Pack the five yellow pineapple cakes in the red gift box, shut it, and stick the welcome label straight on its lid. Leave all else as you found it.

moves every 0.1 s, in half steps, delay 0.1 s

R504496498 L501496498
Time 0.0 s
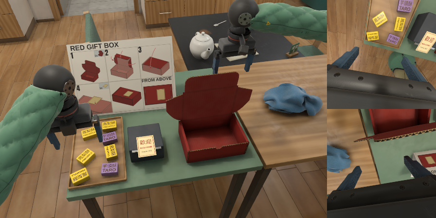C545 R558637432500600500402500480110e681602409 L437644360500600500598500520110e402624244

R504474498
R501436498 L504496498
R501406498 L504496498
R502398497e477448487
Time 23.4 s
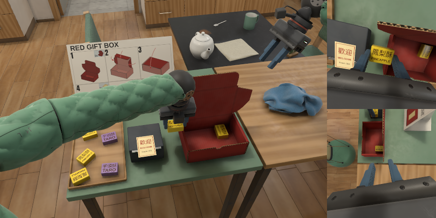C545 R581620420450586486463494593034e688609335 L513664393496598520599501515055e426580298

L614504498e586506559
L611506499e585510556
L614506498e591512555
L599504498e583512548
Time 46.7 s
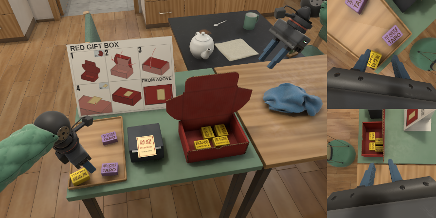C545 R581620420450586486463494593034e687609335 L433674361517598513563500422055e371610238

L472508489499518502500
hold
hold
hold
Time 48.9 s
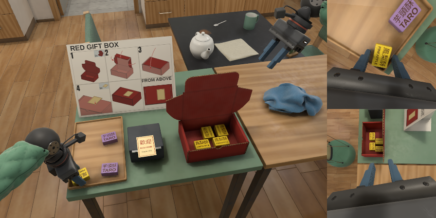C545 R581620420450586486463494593034e687609335 L426688359518598511552500415055e369617235

L501496498499500502460e507492519
L502496497500500500460
L501496498500500500490
L502498497500500500490
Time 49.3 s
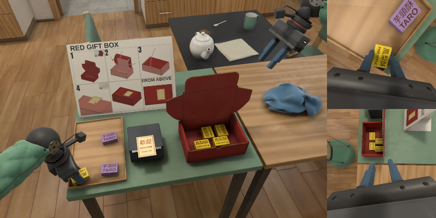C545 R581620420450586486463494593034e687609335 L426688359518598511552500415039e369616236

L501492498500500500490
L501470498
L507444500500498500500
L531428508500486500500e512474525
L557426519500474500500e522460546
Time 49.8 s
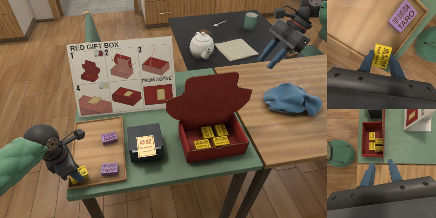C545 R580620420450586486463494593034e688609335 L427681359518598511553500415039e369613236

L583432531500468500500e530454563
L599442534500468500500e539450576
L606454536500468500500
L607460537502466501500
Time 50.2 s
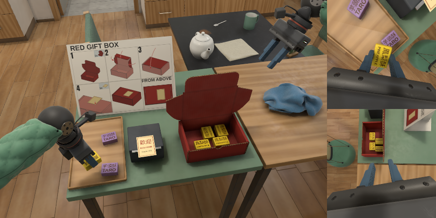C545 R581620420450586486463494593034e687609335 L444669365515598515571500429039e376603248

L606474536500468500500e553460587
L610484537500468500500e559460592
L614492537500466500500e566462596
L613496539500466500500e570468597
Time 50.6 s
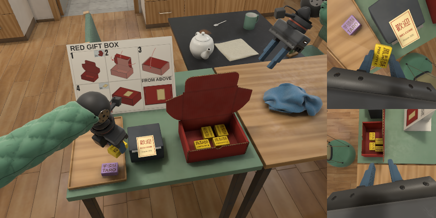C545 R581620420450586486463494593034e687609335 L463665372511598517584500445039e384596260

L612498538501468498500e575468593
L609498538503468499500e581472592
L609496538502468501500e587478593
L608498543500466500500e594480593
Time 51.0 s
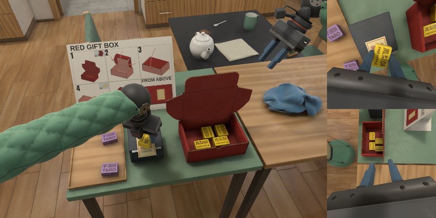C545 R581620420450586486463494593034e688609335 L486665381507598520594500467039e398588277

L608502547501466498500e601482593
L604504549501468498500e605488588
L600504552502468501500e607496585
L595504553502468501500e607502580
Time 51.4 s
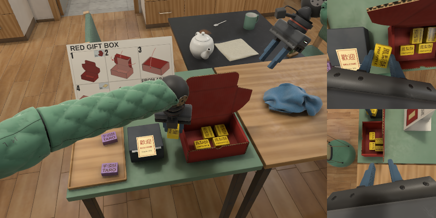C545 R581620420450586486463494593034e688609335 L511666392501598520600500492039e423582297

L580502546501466498500e596504568
L558500531501468498500
L529498514503480499500
hold
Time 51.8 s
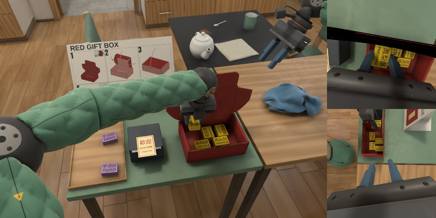C545 R581620420450586486463494593034e687608335 L525667400497598520599501513039e436581305

L497496498
hold
hold
hold
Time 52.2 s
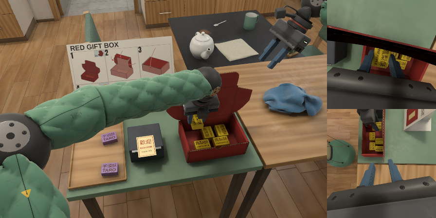C545 R581620420450586486463494593034e688608335 L526667401496598521599500516039e437580306

hold
L497498498
hold
hold
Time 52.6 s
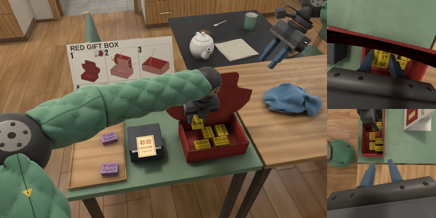C545 R581620420450586486463494593034e688608335 L526667401496598521599500516039e437581306

L497496498
hold
L498508499
L499530502
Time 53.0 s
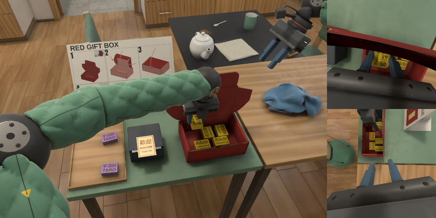C545 R581620420450586486463494593034e688608335 L526667401496598521599500516039e437581306

L498556503498500499500e511540527
L497574505e513548530
L496574502e512550529
L497564501e510546525
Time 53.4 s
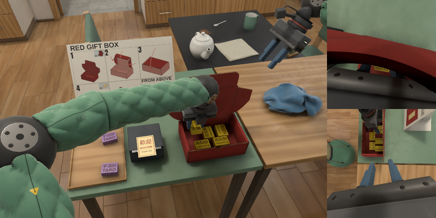C545 R581620420450586486463494593034e687608335 L526680402497598520599500516039e438587310

L498540499
L499520497
L498508496500500500510
L498500496500500500508
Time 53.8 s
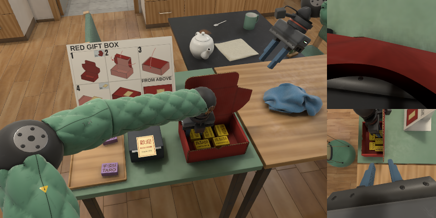C545 R581620420450586486463494593034e688608335 L526688402497598520599500516039e438590311

hold
hold
R484514495497506501500 L499484497
R461544491492520504500 L501462496
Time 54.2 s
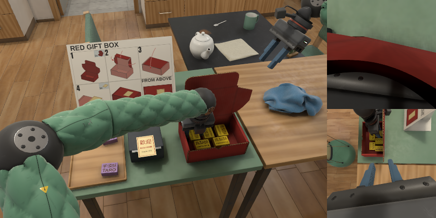C545 R581620420450586486463494593034e688609335 L525688402497598520599500516047e438590311

R440570489490528508500 L500434493e504482493
R436580489490530508500 L499410490e503470488
R438576488494522506500 L504394491503508499500e500468486
R439578486496512502500 L507390493503524499500e493478486
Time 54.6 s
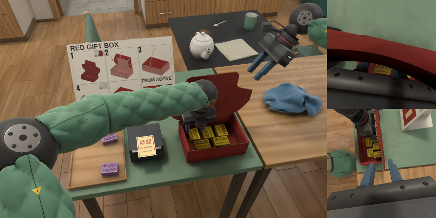C545 R570635419444582490481499598034e688615336 L526674401497598520599500516047e437582307

R446570488 L511394495504536498460e493486488
R455558492 L514394500504540498460e496492492
R473534494502500501466 L519392503504538498460e502494497
L522392503504538498470e506494499
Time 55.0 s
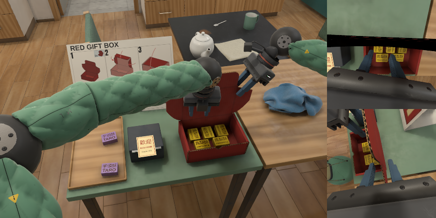C545 R560647417444582490484500599034e685619339 L528655401502597523600499495030e435578303

L522392500507540497500e506496502
R499494497 L519390500507540497500e508496503
L517394507504540498500e515502510
L520406513504540498500e523508520
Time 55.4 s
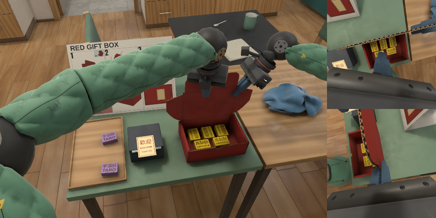C545 R559650417443582491484500599002e685620339 L533630402511596525593498464000e435574301

L522432536504540498500e533522534
L519464565507538497500e548538551
L517496583507538497500e556556561
L517518583507540497500e556562561
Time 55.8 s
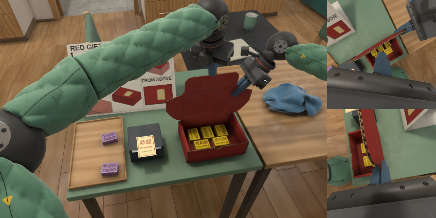C545 R559650417443582491484500599002e685620339 L537619412520595523579499439000e442579307

L516540556504540498500
L512566522506538499500
L510564485506530499500
L507522457504516498500e480526501
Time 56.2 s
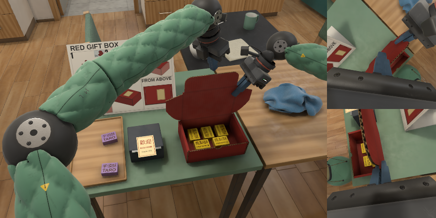C545 R559650417443582491484500599002e685620339 L541630422526594519560500420000e443590313

L509492439e481498490
L509496432e479498488
L511516433e478508493
L508536441e481516497
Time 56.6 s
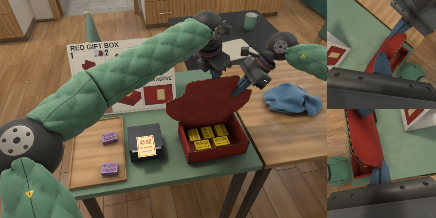C545 R559649416443582491482499598003e686620339 L542631412528594520556501417000e438588310

L505548456
L501556469
L500556486
L497554501
